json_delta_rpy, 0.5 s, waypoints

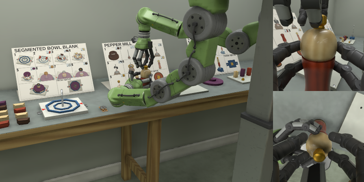R 620 70 192, 0 0 -100, 20 -98 0, 32, tips 18 -24 146, 18 24 146, -18 24 146, -18 -24 146. L 601 67 128, 38 -92 14, -93 -38 0, 49, tips 18 32 146, 18 -33 146, -18 -29 146, -18 29 146. Base. Camera -634 949 603, 78 -52 -34, -55 -83 2

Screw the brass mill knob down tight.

{"right": {"position": {"x": 0.3, "y": 0.1, "z": -0.1}, "thumb": {"thumb_x": 0.0, "thumb_y": -0.2, "thumb_z": -0.1}, "index": {"index_x": 0.0, "index_y": 0.3, "index_z": -0.1}, "middle": {"middle_x": 0.0, "middle_y": 0.8, "middle_z": -0.1}, "ring": {"ring_x": 0.0, "ring_y": 0.3, "ring_z": 0.3}}, "left": {"position": {"x": -0.7, "y": -0.6, "z": -0.2}, "rotation": {"roll": 0.1, "pitch": 0.1, "yaw": 0.0}, "grip": 0.49, "thumb": {"thumb_x": 0.0, "thumb_y": 7.4, "thumb_z": 0.3}, "index": {"index_x": 0.0, "index_y": -7.8, "index_z": 0.3}, "middle": {"middle_x": 0.0, "middle_y": -9.0, "middle_z": 0.7}, "ring": {"ring_x": 0.0, "ring_y": 9.1, "ring_z": 0.3}}}
